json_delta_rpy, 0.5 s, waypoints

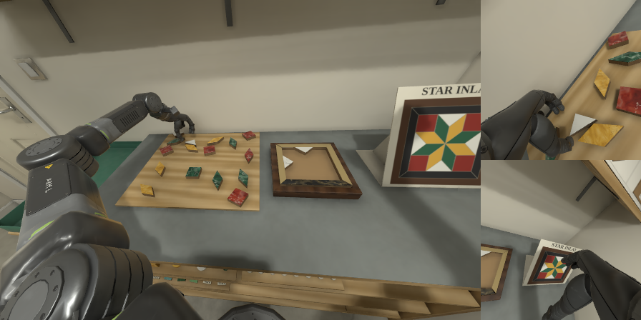R 599 -116 1229, 0 0 -100, 100 0 0, 96, tips 15 -12 123, 21 106 124, 4 106 125, -13 107 122, -28 104 102. L 494 667 895, 0 0 -100, -98 -17 0, 53, tips 15 -13 124, 23 -80 125, 6 -81 125, -10 -40 66, -22 -39 59. Base. Head 36 35. Camera 135 54 1290, 58 48 -66, 58 -81 -8

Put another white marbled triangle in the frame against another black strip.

{"right": {"position": {"x": 0.0, "y": 0.2, "z": 0.0}}, "left": {"position": {"x": 3.5, "y": 1.7, "z": -27.3}, "thumb": {"thumb_x": 0.0, "thumb_y": 0.2, "thumb_z": 0.0}, "index": {"index_x": 0.0, "index_y": -0.2, "index_z": 0.0}, "middle": {"middle_x": 0.0, "middle_y": -0.1, "middle_z": 0.0}, "ring": {"ring_x": 0.0, "ring_y": 0.1, "ring_z": -0.2}, "little": {"little_x": 0.1, "little_y": 0.1, "little_z": 0.0}}}
